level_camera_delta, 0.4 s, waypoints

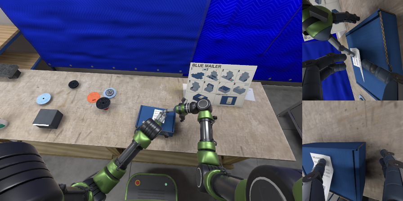R 140 827 412, -36 92 12, 92 38 -14, 126, tips 0 -75 146, 12 74 147, -12 74 147. L 59 760 355, 38 57 73, -39 81 -43, 31, tips 0 27 132, 12 -21 130, -12 -21 130. Base. Head 3 57. Camera 1792, 0 84 54, 100 0 0

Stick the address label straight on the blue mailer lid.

R502514499497502492490t500531508i500499499m500499500 L499498496499500500494t500494495i500500500m500501500 B500500500
